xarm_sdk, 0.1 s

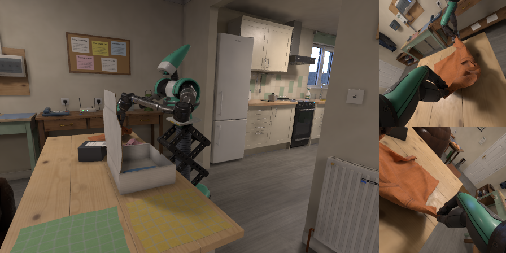R 488 -159 884, 4 1 -100, 96 29 4, 0, tips 16 41 125, 22 53 126, 7 52 126, -13 47 122, -28 49 109. L 499 140 913, 3 -4 -100, -48 88 -5, 0, tips 16 -40 125, 22 -53 126, 7 -51 127, -13 -47 122, -28 -49 110. Base. Camera 720 1510 1205, -46 -86 -21, -88 46 3
right.set_servo_cartesian([488.0, -158.8, 883.8, 177.9, 0.0, 106.9])
right.set_gripper_position(0)
right.move_thumb(15.6, 41.1, 125.4)
right.move_index(22.5, 52.8, 126.4)
right.move_middle(6.7, 51.7, 125.6)
right.move_ring(-12.7, 46.6, 122.1)
right.move_little(-27.5, 49.2, 109.4)
left.set_servo_cartesian([498.5, 139.8, 912.7, -177.3, 0.2, -151.4])
left.set_gripper_position(0)
left.move_thumb(15.9, -40.3, 125.4)
left.move_index(21.6, -53.0, 126.5)
left.move_middle(6.7, -50.9, 126.9)
left.move_ring(-12.6, -47.4, 122.0)
left.move_little(-27.5, -49.2, 109.5)
base.move(0.0, 0.0, 0.0)

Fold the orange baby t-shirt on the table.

right.set_servo_cartesian([491.7, -159.4, 894.4, 176.3, -0.2, 105.4])
right.move_thumb(20.1, 81.0, 102.9)
right.move_index(18.3, 28.9, 115.1)
right.move_middle(5.2, 40.2, 119.1)
right.move_ring(-12.7, 46.5, 122.1)
right.move_little(-27.6, 49.1, 109.4)
left.set_servo_cartesian([500.1, 152.7, 918.3, -176.2, 0.1, -143.9])
left.set_gripper_position(2)
left.move_thumb(20.3, -81.3, 103.1)
left.move_index(18.8, -28.8, 115.1)
left.move_middle(4.8, -36.9, 118.9)
left.move_ring(-12.6, -47.3, 122.0)
base.move(0.2, 0.0, 0.0)
